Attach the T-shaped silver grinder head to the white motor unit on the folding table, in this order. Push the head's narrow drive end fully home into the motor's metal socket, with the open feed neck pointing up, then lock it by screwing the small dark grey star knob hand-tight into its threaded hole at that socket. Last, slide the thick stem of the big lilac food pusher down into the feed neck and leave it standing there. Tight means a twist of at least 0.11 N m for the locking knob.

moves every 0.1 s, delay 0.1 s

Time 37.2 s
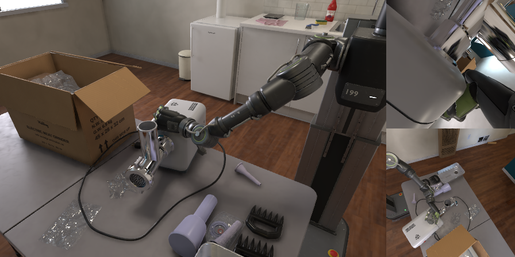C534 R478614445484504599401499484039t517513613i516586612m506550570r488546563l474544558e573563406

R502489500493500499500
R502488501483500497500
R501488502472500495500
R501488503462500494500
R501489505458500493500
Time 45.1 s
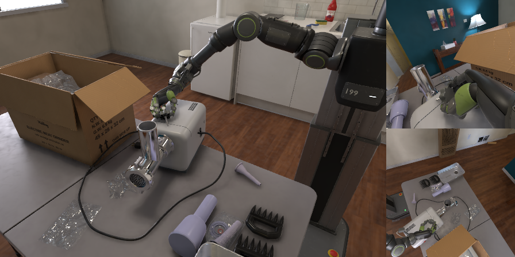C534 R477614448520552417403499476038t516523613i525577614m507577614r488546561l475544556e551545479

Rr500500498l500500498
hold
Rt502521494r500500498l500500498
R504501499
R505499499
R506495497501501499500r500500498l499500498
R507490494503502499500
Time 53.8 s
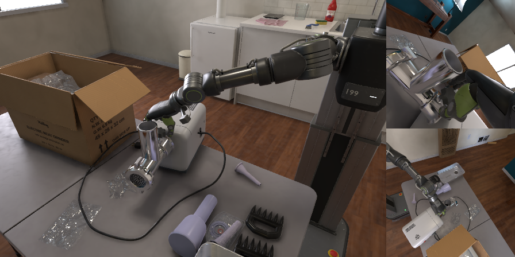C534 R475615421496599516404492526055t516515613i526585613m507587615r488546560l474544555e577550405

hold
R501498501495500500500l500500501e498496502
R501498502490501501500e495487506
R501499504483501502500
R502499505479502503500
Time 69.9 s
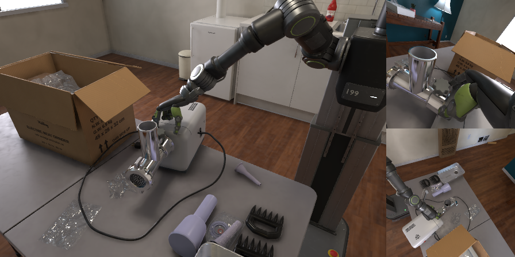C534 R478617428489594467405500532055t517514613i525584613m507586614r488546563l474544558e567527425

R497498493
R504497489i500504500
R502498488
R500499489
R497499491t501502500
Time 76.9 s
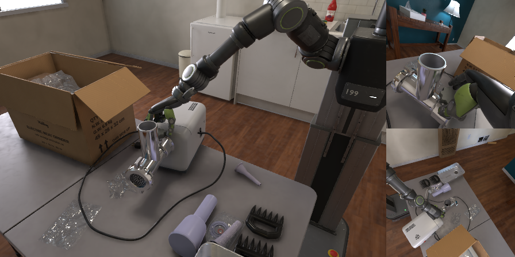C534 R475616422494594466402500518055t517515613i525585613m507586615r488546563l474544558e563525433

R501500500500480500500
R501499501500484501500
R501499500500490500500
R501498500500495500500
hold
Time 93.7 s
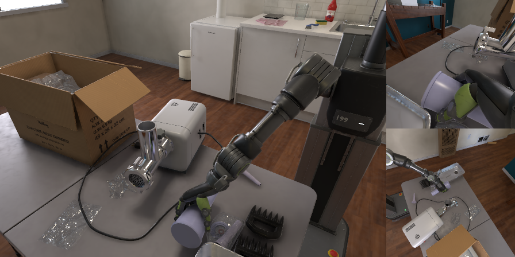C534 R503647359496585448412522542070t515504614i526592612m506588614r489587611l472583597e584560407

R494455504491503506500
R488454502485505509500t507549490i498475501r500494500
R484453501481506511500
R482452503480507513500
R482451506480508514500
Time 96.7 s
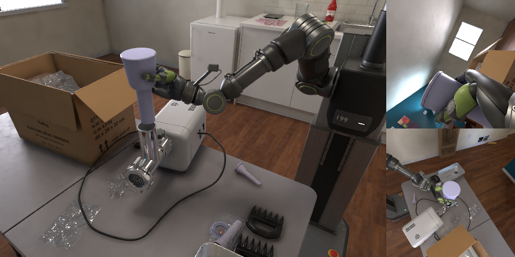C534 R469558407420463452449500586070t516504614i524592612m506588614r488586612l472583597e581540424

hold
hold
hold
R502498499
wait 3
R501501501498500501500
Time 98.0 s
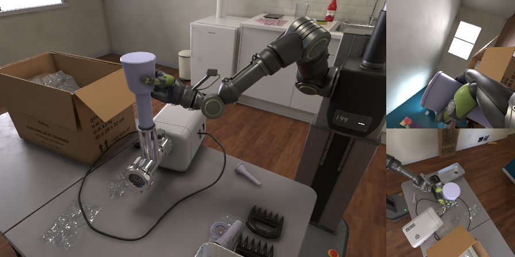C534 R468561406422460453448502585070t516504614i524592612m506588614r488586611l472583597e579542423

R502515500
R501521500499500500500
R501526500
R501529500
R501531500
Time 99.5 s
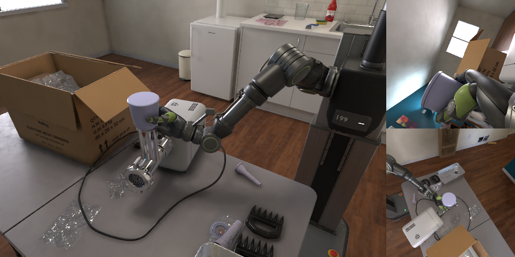C534 R468590407422459453448502585070t516504614i524592612m506588614r488586611l472583597e569558417

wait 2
Rt502526499i499488502m500493500r500497500
Rt500499500i500499500m500499500r500499500l500499500
Ri499500500m500501500r500501500l499500500
Rt500499500i500499500m500502500r500502500l499501500
Ri500501500m500503500r500503500l499502500
Rt500500501i500502499m500503500r500504500l499501500
Rt500493497i500509496m500513500r500512499l499507497
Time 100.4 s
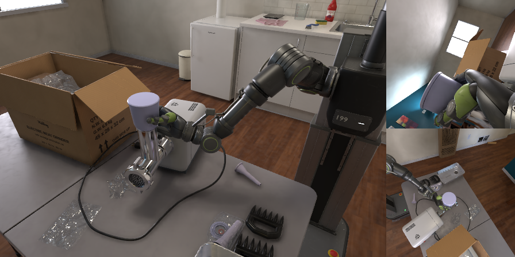C534 R468590407422459453448502585077t516499613i525593612m506590615r488588611l472587596e569558417

Rt500487492i500517491m500520495r500518495l496519488
Rt501486492i500518490r500515495l496520487
Rt500494496i500510494r500511495l497514489
Rt500501500i500502499m501503498l499505496
Rt500503502l500499500
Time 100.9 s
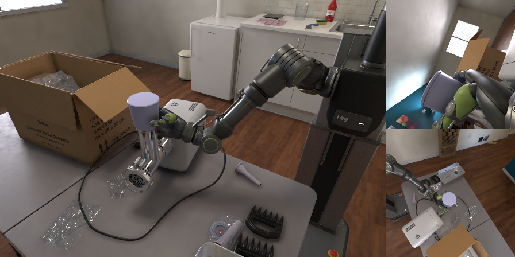C534 R468590406422459453448502585084t516487607i525610603m506610610r488607607l468606584e569558417

Rl501498501
Ri500499501l501498501
hold
Rl500499501
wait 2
Rl500501500
R502499501
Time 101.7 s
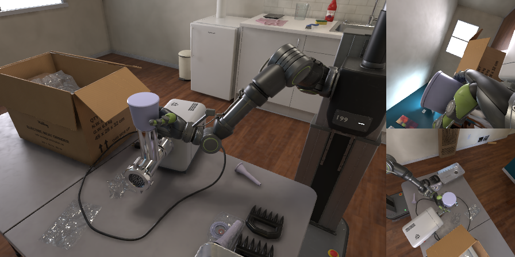C534 R468590406422459453448503585084t516490609i525609605m507610609r488610605l469604586e569558417

R505499503
R510498505
R516498509
R521498512
R525499516501501501500
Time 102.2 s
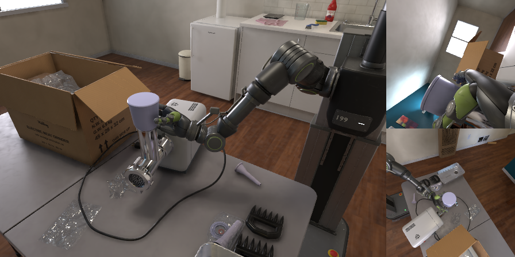C534 R472590409421460453448503585084t516490609i525609605m507610609r488610605l469605586e571556417

R527498516
R529496515
R529492512e517485499
R530484507e523481500
R531476502
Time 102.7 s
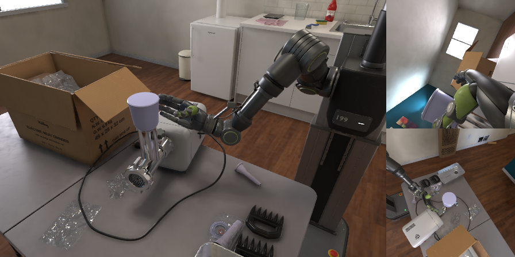C534 R485588416421460453448502586084t516490609i525609605m507610609r488610605l469605586e577549417

R530473498
R527474497
R520479497
R513486497
hold
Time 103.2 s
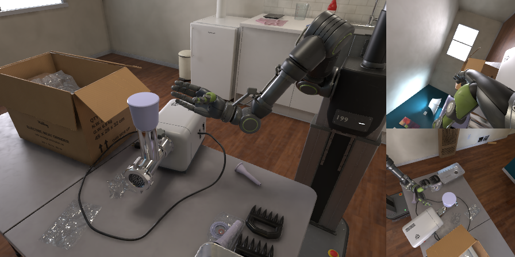C534 R498577416421459454449502586084t516490609i525609605m507610609r488610605l469605586e591538420

R503498499
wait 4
R501499499
hold
hold
hold
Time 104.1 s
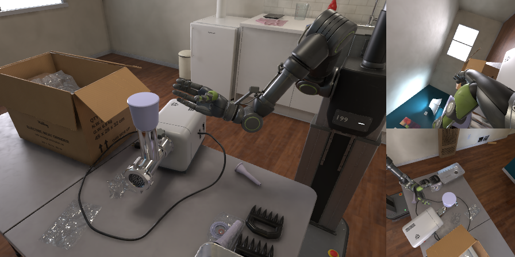C534 R498576415421459453449501586084t516490609i525609605m507610609r488610605l469605586e592537421

hold
hold
hold
hold
hold
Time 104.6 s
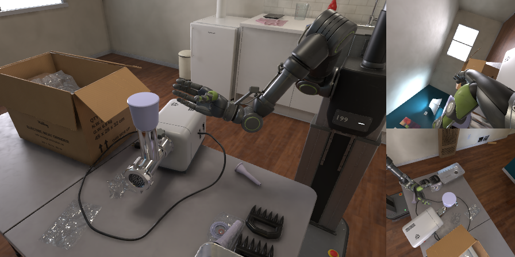C534 R498576415421459453449501586084t516490609i525609605m507610609r488610605l469605586e592537421

hold
hold
hold
hold
hold
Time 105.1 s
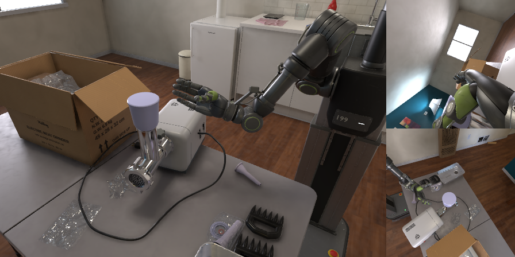C534 R498576415421459453449501586084t516490609i525609605m507610609r488610605l469605586e592537421

done
